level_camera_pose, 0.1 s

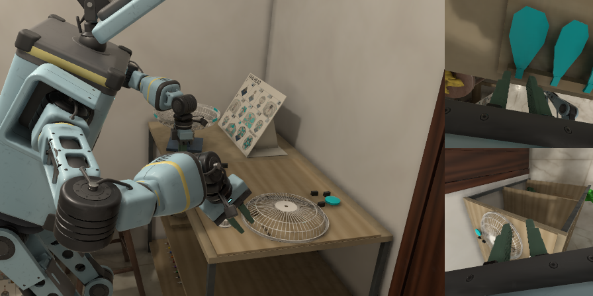R 92 580 964, 53 80 29, -68 60 -42, 23. L -106 693 1603, 0 100 0, 29 1 -96, 26. Base. Camera 754, 3 37 93, 100 -7 0
R523645491553580529432560458023 L474673651500600500529501404026 B500500500

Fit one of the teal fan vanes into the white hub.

L474677651
